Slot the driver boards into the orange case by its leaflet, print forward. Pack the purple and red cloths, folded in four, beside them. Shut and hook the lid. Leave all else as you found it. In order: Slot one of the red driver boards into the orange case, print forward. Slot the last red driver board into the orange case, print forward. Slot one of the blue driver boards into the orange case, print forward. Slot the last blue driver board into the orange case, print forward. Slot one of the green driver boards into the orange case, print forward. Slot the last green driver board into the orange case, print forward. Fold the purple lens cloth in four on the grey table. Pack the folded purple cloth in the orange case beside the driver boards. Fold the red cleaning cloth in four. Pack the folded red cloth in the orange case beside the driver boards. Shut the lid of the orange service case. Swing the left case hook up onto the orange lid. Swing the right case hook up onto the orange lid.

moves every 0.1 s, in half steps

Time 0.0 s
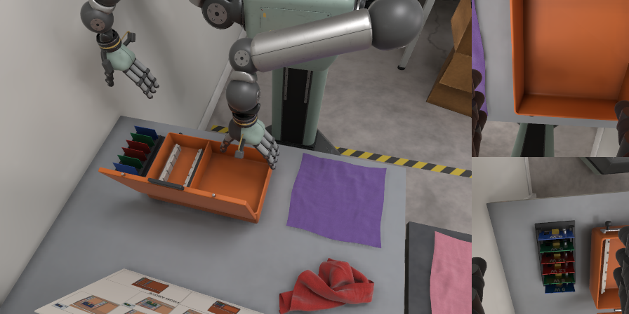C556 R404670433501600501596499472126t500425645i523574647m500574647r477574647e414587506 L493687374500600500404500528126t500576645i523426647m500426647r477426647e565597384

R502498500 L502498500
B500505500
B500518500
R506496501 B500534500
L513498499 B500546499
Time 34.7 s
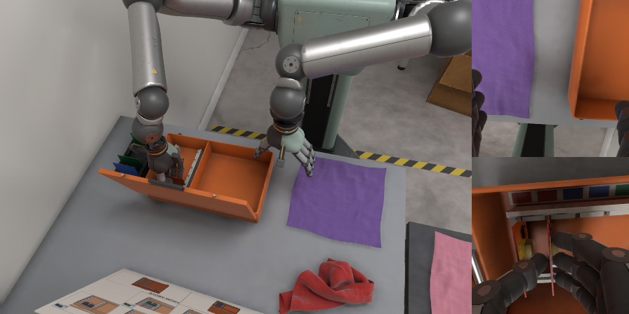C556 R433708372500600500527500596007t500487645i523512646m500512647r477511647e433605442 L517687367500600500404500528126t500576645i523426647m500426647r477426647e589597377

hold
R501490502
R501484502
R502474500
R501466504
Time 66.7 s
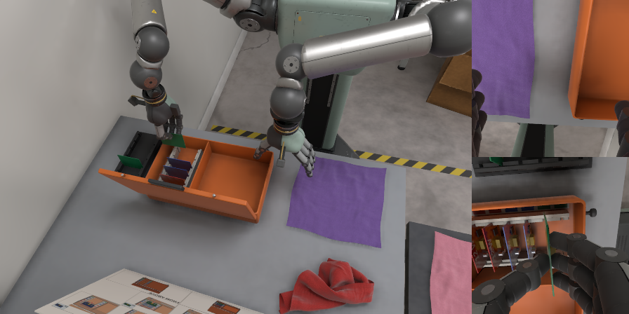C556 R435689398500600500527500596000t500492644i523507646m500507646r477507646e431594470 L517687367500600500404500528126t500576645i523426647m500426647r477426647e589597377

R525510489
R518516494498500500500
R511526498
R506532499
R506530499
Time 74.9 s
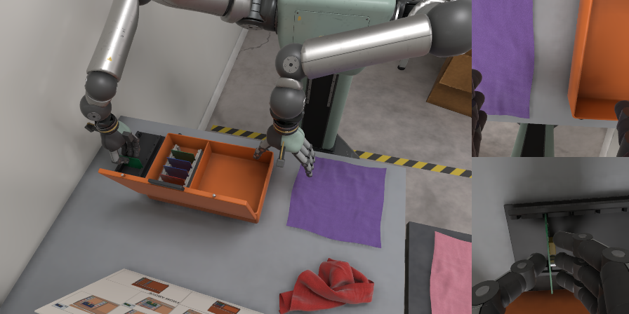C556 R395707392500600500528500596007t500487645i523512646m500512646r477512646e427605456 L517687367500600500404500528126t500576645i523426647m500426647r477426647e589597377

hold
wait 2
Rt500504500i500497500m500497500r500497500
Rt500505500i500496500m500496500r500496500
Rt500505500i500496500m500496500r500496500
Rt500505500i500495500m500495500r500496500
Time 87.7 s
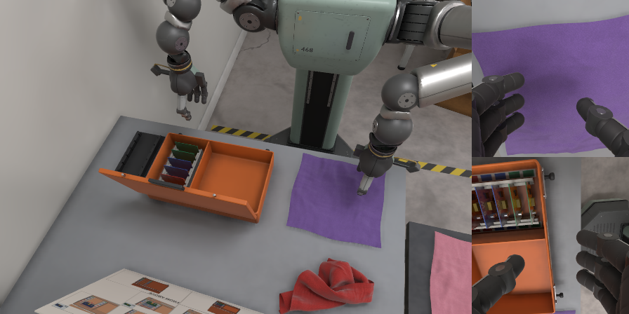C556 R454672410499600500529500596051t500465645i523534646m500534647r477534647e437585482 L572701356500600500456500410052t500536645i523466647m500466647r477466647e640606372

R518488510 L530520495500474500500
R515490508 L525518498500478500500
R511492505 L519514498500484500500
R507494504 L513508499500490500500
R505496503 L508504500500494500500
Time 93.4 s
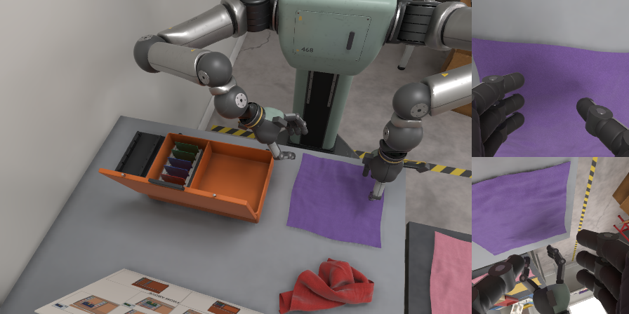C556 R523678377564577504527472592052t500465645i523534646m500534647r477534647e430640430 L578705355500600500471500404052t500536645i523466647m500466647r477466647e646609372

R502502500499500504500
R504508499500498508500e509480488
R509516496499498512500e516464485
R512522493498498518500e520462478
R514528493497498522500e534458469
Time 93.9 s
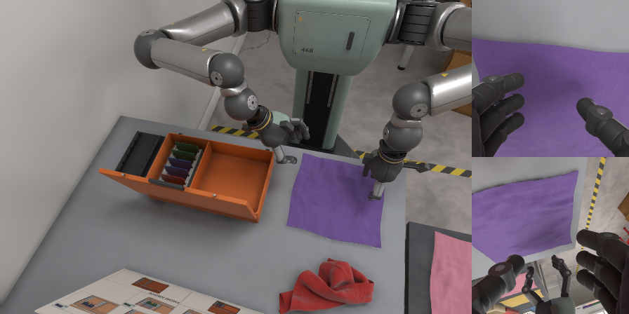C556 R525682375555583504529476593052t500465645i523534646m500534647r477534647e433634427 L578705355500600500471500404052t500536645i523466647m500466647r477466647e646610372

R516530491497498524500e539454466
R516530491496496526500e543450465
R516530491498496526500e550450462
R514532491498498526500e554454463
R514532491496498526500e556464464
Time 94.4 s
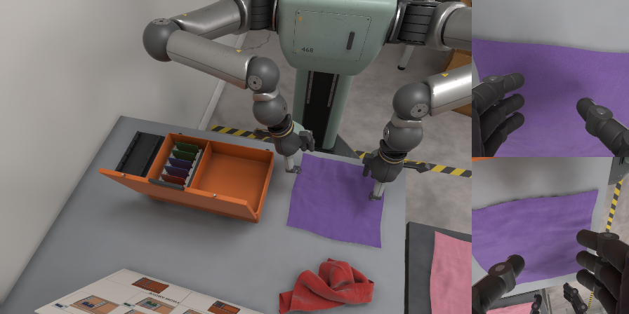C556 R528691372533594504530486594052t500465645i523534646m500534647r477534647e445621418 L578705355500600500471500404052t500536645i523466647m500466647r477466647e646609372

R516532491496496526500e560468463
R516532491496496526500e566466464
R516532491496496526500e570468465
R516532491497498524500e573470470
R514530491497498524500e572472474
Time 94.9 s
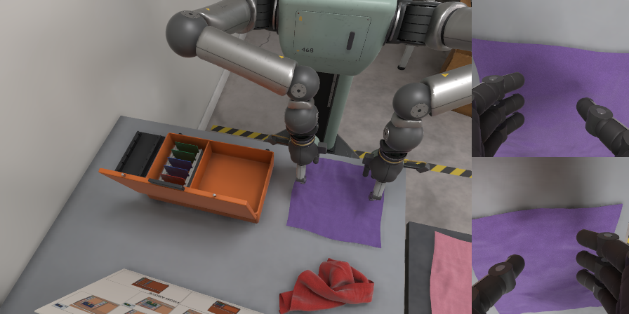C556 R532701369510599501530496595052t500465645i523534646m500534647r477534647e463612409 L578705355500600500471500404052t500536645i523466647m500466647r477466647e646609372

R512526493497498520500e567482477
R509518496498498516500e550492481
R504510499498498510500
hold
R500502502500500500500
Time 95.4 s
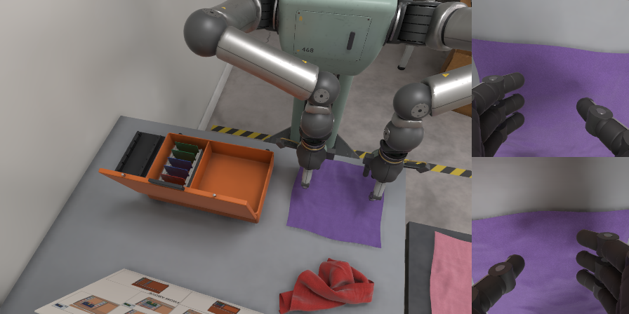C556 R534704368500600500528500596052t500465645i523534646m500534647r477534647e474609405 L578705355500600500471500404052t500536645i523466647m500466647r477466647e646609372

hold
hold
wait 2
R497496503
hold
R497498503
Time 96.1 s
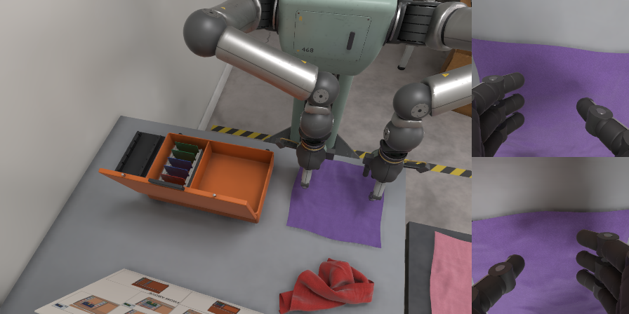C556 R534704368500600500529500596052t500465645i523534646m500534647r477534647e474609405 L578705355500600500471500404052t500536645i523466647m500466647r477466647e646609372

hold
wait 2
R500502502 L500502500
R500508500 L500506498
R500514498 L502512492
R501518496 L502516490
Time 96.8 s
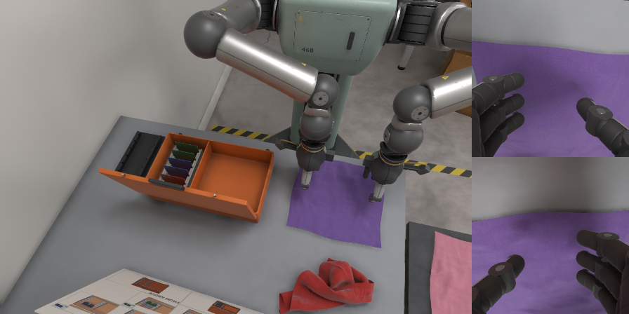C556 R534706367500600500528500596052t500465645i523534646m500534647r477534647e474611404 L579706354500600500471500404052t500536645i523466647m500466647r477466647e646610372

R501522496 L502520490
R500524498 L502522492
R500524500 L500522492
R500524500 L501522494
R500524500 L500524498
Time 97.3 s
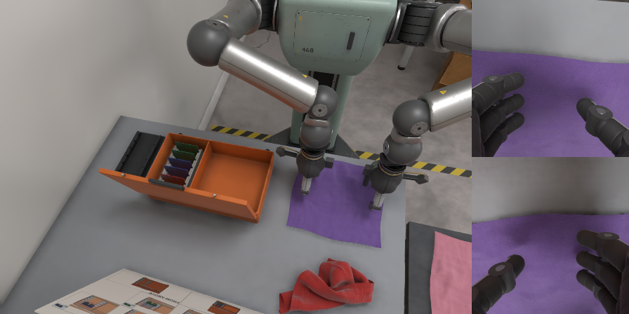C556 R534713366500600500528500596052t500465645i523534646m500534647r477534647e475615402 L579713351500600500471500404052t500536645i523466647m500466647r477466647e645614370

R498524501 L500522500
R498522501 L500522502
R500522502 L500522502e493508494
R500516502 L500516502e491504496
R498510501 L498510501
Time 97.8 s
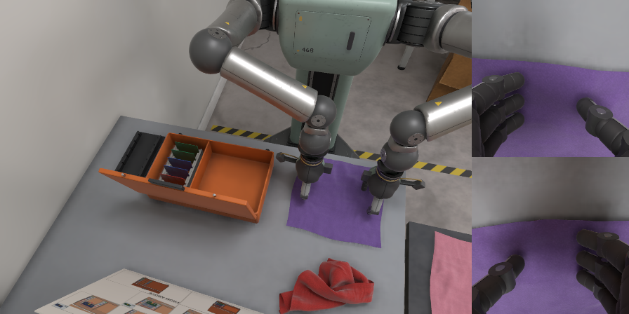C556 R534719366500600500528500596052t500465645i523534646m500534647r477534647e475619401 L580719351500600500471500404052t500536645i523466647m500466647r477466647e644616369

hold
hold
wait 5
R499500504 L499500504
R499502504 L499502504
R500504502 L498504501
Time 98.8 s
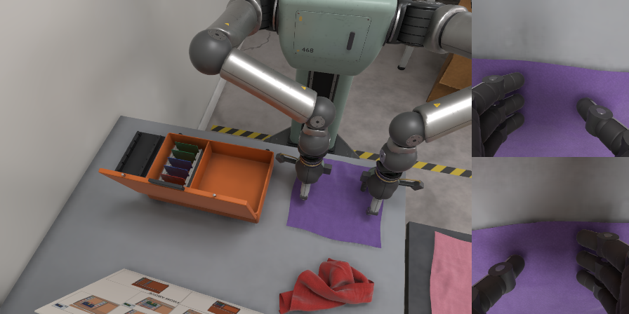C556 R534720366500600500528500596052t500465645i523534646m500534647r477534647e475619401 L579720351500600500471500404052t500536645i523466647m500466647r477466647e644617368

R500504502
R500502502 L500500502
hold
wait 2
Rt500501500 L500500502t500499500i500501500m500501500r500501500
Rt500505499i500498500m500497500r500498500 Lt500495499i500503499m500503499r500503499
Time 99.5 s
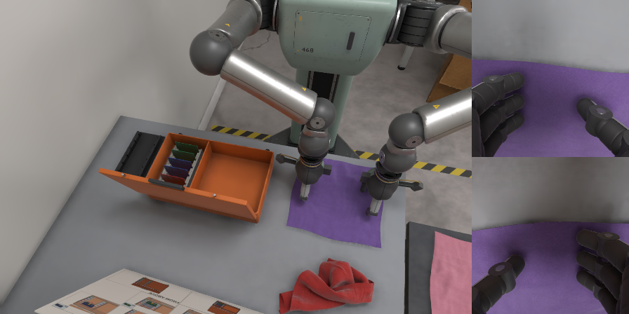C556 R534720366500600501528499596051t500465645i523534646m500534647r477534647e475619400 L579721351500600500471500404052t500536645i523466647m500466647r477466647e644617368

Rt500501500i500499500m500498500 L500500502t500499500i500502500m500502500r500502500
Rt500503500i500495500m500496500r500496500 Lt500496500i500504500m500504500r500504500
Rt500506499i500496500m500496499 Lt500492499i500504500m500504500r500504500
Rt500515497i500492499m500492499r500493499 Lt500499500i500501500m500501500r500501500
Rt500501500i500498500m500498500r500498500 Lt500497500i500502500m500502500r500502500
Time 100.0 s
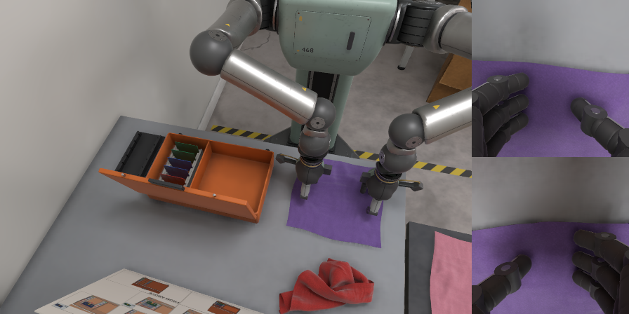C556 R534720366500600501528499596036t500474643i523530646m500528646r477528646e476620400 L579721351500600500471500404042t500530644i523470646m500470646r477470646e644618368

Rt500501500i500498500m500499500r500498500
Rt500496502i500497501m500499501 Li500501500m500501500r500501500
Rt500500501i500499500r500499500 Lt500493499i500503500m500503500r500503500
Ri500496500m500497500r500497500 Lt500498500
Ri500499500m500499500r500499500 Lt500496500
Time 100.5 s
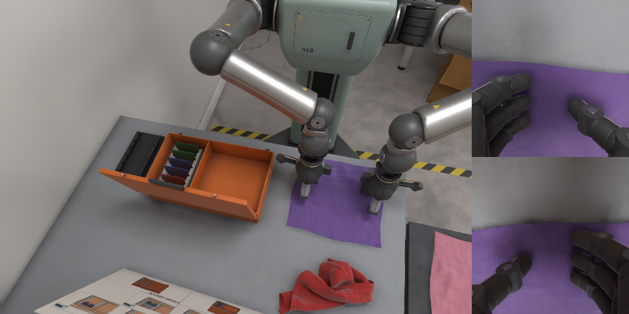C556 R534720366500600501528499596037t500473645i523529646m500527647r477527646e476620400 L579721351500600500471500404035t500526644i523473646m500473646r477473646e644618368

Rt500507498i500496499m500496499r500496499 Lt500489497i500506499m500506499r500506499
Rt500512497i500494499m500493499r500494499 Lt500500501i500501500m500501500r500501500
Rt500513496i500493499m500492498r500493499 Lt500503501
Rt500508498m500494499 Lt500504502i500500501m500500501r500500501
Rt500494502i500498501m500501501r500501501 Lt500499500i500501500m500501500r500501500
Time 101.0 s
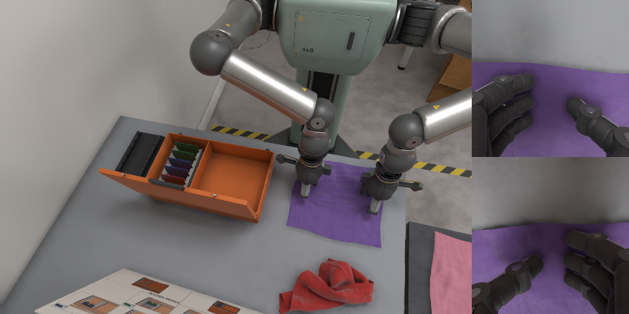C556 R534721366500600500528499596018t500484642i523523645m500520645r477520645e475620400 L579721351500600500471500404032t500525645i523475647m500475647r477475647e644618368

Rt500493503i500501501m500502501r500501501 Lt500493498i500503499m500503499r500503499
Rt500494503i500498501m500501501 Lt500498500i500502500m500502500r500502500
Rt500500501i500501500 Lt500497499i500502500m500502500r500502500
Rt500505499i500499500m500498500r500498500 Lt500492497i500505499m500505499r500505499
Rt500499500i500498500m500499500r500499500 Lt500501500i500502500m500502500r500502500
Rt500501500i500499500 Lt500498500
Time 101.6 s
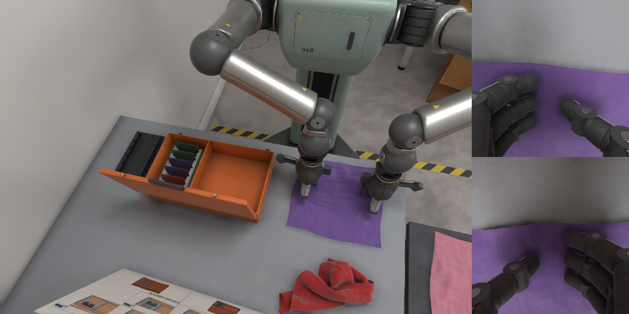C556 R534720366500600500528500596024t500480644i523523646m500521646r477520646e475620400 L579721351500600500471500404021t500519643i523480646m500480646r477480646e644618368

Rt500505499i500497500m500497500r500497500 Lt500503502
Rt500511497i500494499m500494499r500494499
Rt500516494i500491498m500491497r500492497 Lt500496499i500503499m500503499r500503499
Rt500512496m500493498r500493498 Lt500500501i500502500m500502500r500502500
Rt500494503i500502501m500501501r500501501 Lt500496499
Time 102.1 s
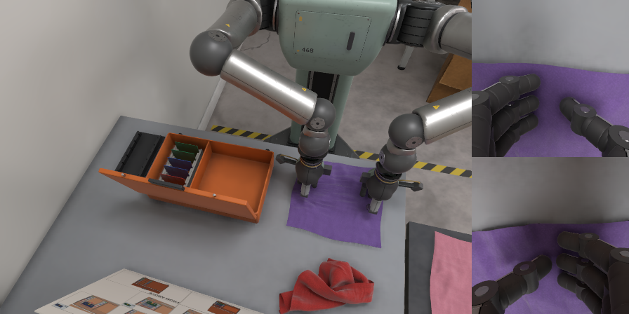C556 R534721366500600500528500596002t500493640i523515644m500513644r477513644e475620400 L579721351500600500471500404020t500519644i523481646m500481646r477481646e644618368

Ri500501502 Lt500501501i500499501m500499501r500499501
hold
Rm500502501 Lt500493498i500504499m500504499r500504499
Rt500497501 Lt500500501i500501500m500501500r500501500
Ri500501501 Lt500499500i500501500m500501500r500501500
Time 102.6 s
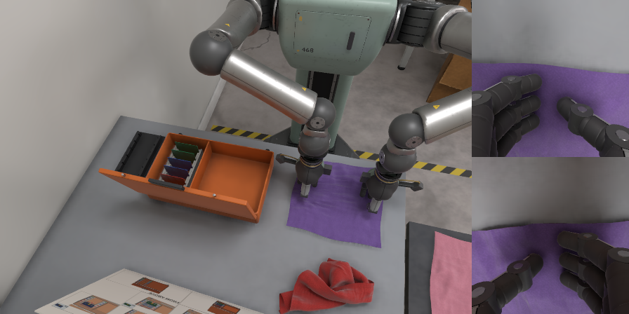C556 R534720366500600500528500596015t500483644i523516646m500516646r477516646e475620400 L579721351500600500471500404016t500516644i523482646m500482646r477482646e644618368

Rt500500501i500500501m500499500r500499500 Lt500494498i500503499m500503499r500503499
Rt500501500 Lt500499500i500502500m500502500r500502500
Rt500507497i500497499m500497499r500497499 Lt500498500i500501500m500501500r500501500
Rt500512495i500494498m500494498r500494498 Lt500493497i500504499m500504499r500504499
Rt500514494i500493498m500493498r500493498 Lt500500501i500501501m500501501r500501501
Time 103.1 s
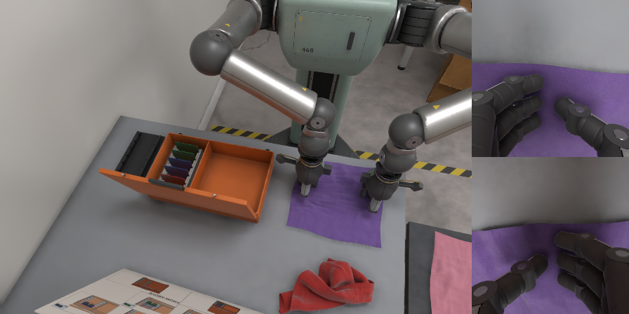C556 R534721366500600500528500596004t500491642i523513645m500513645r477512645e475620400 L579721351500600500471500404009t500512643i523485646m500485646r477485646e644618368

Rt500516493i500491497m500491497r500491497 Lt500502501i500499501m500499501r500499501
Rt500493504i500503502m500503502r500503502 Lt500498500i500501500m500501500r500501500
Rt500492505i500504502m500503502r500504502 Lt500501501i500501500m500501500r500501500
Rt500490505i500504503m500502502 Lt500499500
Rr500501501 Lt500495498i500504499m500504499r500504499
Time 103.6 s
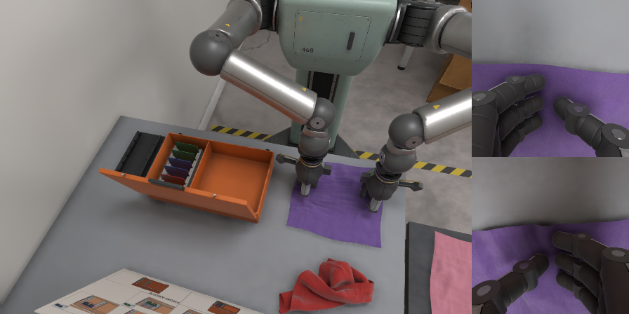C556 R534720366500600500528500596006t500489644i523511646m500512646r477512646e475620400 L579721351500600500471500404009t500512644i523486646m500486646r477486646e644618368

Rt500499501i500501501m500500501 Lt500500501i500502500m500502500r500502500
Rt500501500 Lt500501500i500501500m500501500r500501500
Rt500507498i500498499m500497499r500497499 Lt500495498i500503499m500503499r500503499
Rt500511495i500495498m500494498r500495498 Lt500501501i500502500m500502500r500502500
Rt500510496r500495498 Lt500497500
Rt500495502i500501501m500500501r500500501 Lt500492497i500504499m500504499r500504499
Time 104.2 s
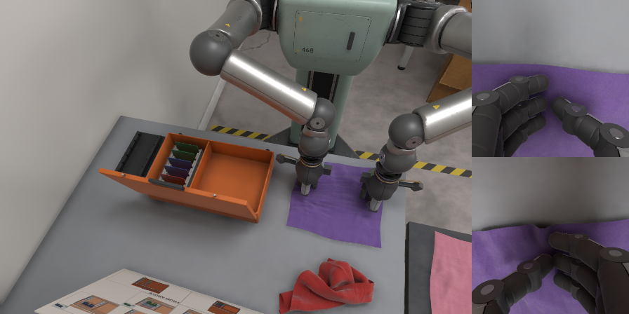C556 R534721366500600500528500596000t500495642i523507645m500509646r477508645e475620400 L579721351500600500471500404003t500510644i523489646m500489646r477489646e644618368

Rt500496503m500500501 Lt500500501i500501501m500501501r500501501
Rt500500503i500499502m500497501r500499502 Lt500498502i500503501m500503501r500503501
Ri500497501m500496500r500496500 Lt500500502i500503501m500503501r500503501
Rt500504500i500496500m500495500r500495500 Lt500498501i500505500m500505500r500505500
Rt500506500i500495500m500494500r500494500 Lt500496499i500503499m500504499r500503499
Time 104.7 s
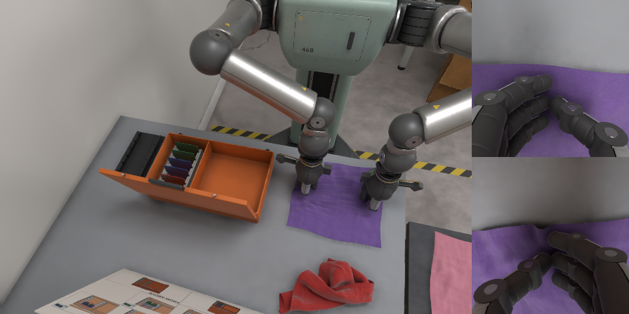C556 R534720366500600500528500596000t500493645i523507647m500508647r477506647e475619401 L579721351500600500471500404000t500507645i523494647m500492647r477494647e644618368

Ri500495500m500494499r500495500 Lt500489494i500506497m500508496r500506497
Ri500495500m500493499r500495500 Lt500481489i500510495m500512494r500510495
Rt500507497i500497499m500494498r500497499 Lt500479487i500510495m500514493r500510495
Rt500516491i500493496m500488495r500493496 Lt500481489
Rt500525485i500489494m500483492r500489494 Li500503499r500503499
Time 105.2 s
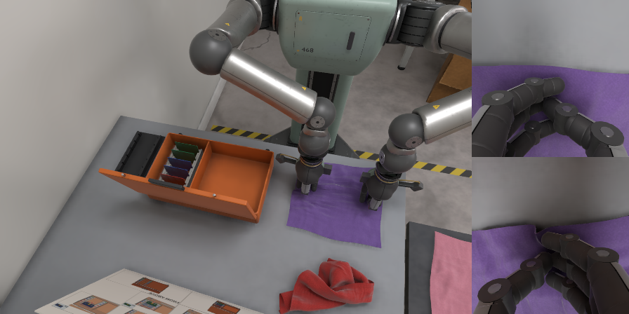C556 R534720366500600500528500596000t500495646i523500646m500507648r477500646e475619401 L579721351500600500471500404000t500501642i523504641m500490648r477504641e644618368

Rt500525485i500490495m500482492r500490495 Lm500517493
hold
Ri500498499
Rr500499500
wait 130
Rt500521487m500483493 Lm500516494
Rt500510493i500509503m500490495r500510503 Lt500495496i500492503m500509496r500492503
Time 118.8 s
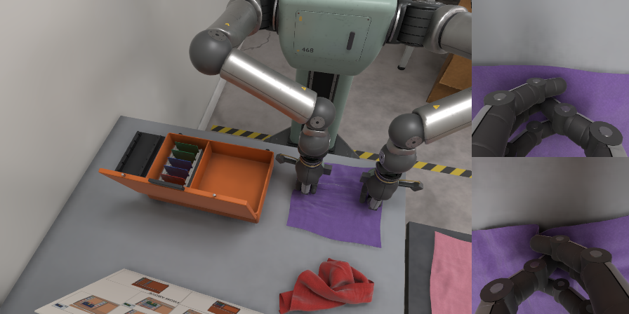C556 R534720365500600500529500596000t500499644i523491641m500509649r477490641e475619401 L579721351500600500471500404000t500500642i523505642m500489648r477505642e644618368

Rt500487500i500527506m500511500r500522505 Lt500515502i500476505m500492499r500476505
Rt500468501i500539505m500526499r500542505 Lt500535503i500462505m500477499r500462505
Ri500531503m500524499r500535503 Li500470503m500478500r500469503
Rt500477501m500522499 Lt500527502m500483500r500480501
Rt500481499i500517500m500520498r500514500 Li500489499m500491499r500490499
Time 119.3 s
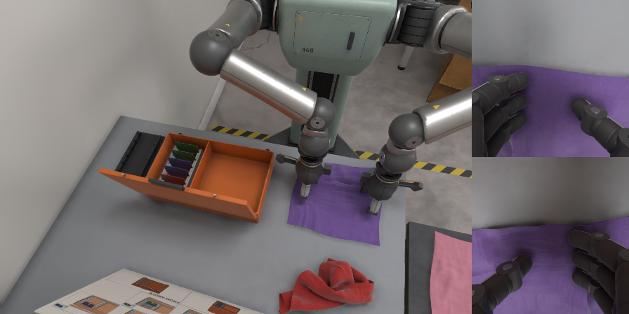C556 R534720366500600500528500596043t500470645i523527646m500531646r477530647e475619400 L579721351500600500471500404048t500532645i523469647m500467647r477468647e644618368

R499502504t500485499i500516500m500516498
Ri500515500m500512499r500506500
Rt500498500m500500501r500505500 Lm500499500
Rt500502500m500494501 Lr500499500
Ri500504500m500493501
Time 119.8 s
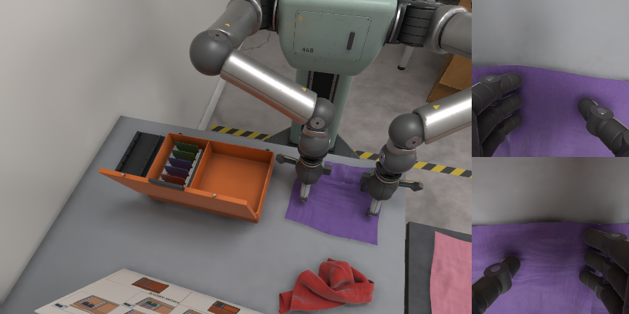C556 R534720366500600500528499596062t500461645i523541646m500540646r477537646e475619400 L579721351500600500471500404056t500537645i523464646m500464646r477464646e644618368

Ri500502500m500494501
Ri500501500m500496501
Ri500499500
hold
Ri500497501r500501500
Ri500496501
R498502501500500500500i500495500r500499500 L498500501
R498502501502500500500i500495500m500499500 L498502501502500499500
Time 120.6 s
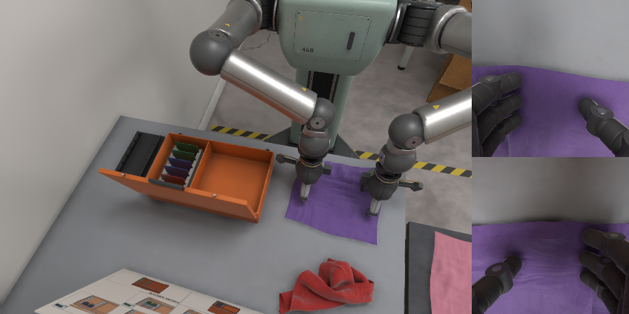C556 R534720366500600501528499596057t500462645i523539647m500536647r477537647e475620400 L579721351500600500471500404056t500537645i523464646m500464646r477464646e644618368

Ri500495500
R498502501502500500500i500496500r500499500 L500504502504500499500
hold
Ri500499500 L499504504t500501499
Ri500501500
hold
Rt500501501 Lt500499500i500501500m500501500r500501500
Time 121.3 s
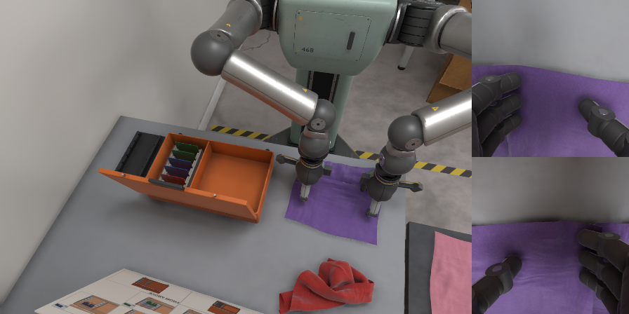C556 R534720366500600502528498596056t500462645i523535647m500536647r477537647e476620400 L579721351500600502471502404056t500538644i523464646m500464646r477464646e643618368

R498496501m500501500 Lt500496501i500505500m500505500r500505500
R498490501 Lt500494501i500506500m500506500r500506500
R500482502500500498500 Lt500491501i500509500m500509500r500509500
R500478502 Lt500488500i500510500m500510500r500510500
R500480502 Lt500501500i500511500m500511500r500511500
